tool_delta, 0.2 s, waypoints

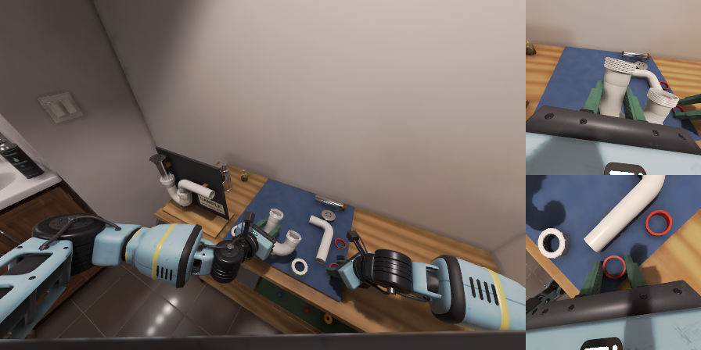R 238 596 247, -23 89 40, 87 1 49, 39. L 31 498 342, 56 39 74, 79 4 -61, 35. Base. Camera 1447, 0 64 77, 100 0 0

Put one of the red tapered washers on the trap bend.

R500500500500500500495 L500500500500500500490 B500500500
